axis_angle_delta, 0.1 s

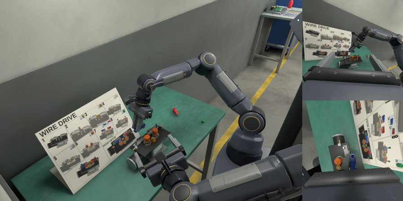R 554 8 973, 14 31 -94, 91 -42 0, 17. L 371 235 1144, 65 -73 -21, -68 -69 26, 110. Base. Camera 196 664 1664, 32 -75 -59, -93 -38 -2

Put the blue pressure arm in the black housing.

right position: -1.1 2.7 0.1; rotation: 0.01 0.03 1.00 6.0; gripper: 0.8
left position: 0.0 0.0 0.0; rotation: 0.24 -0.94 -0.23 0.1
base: 0.0 0.0 0.0
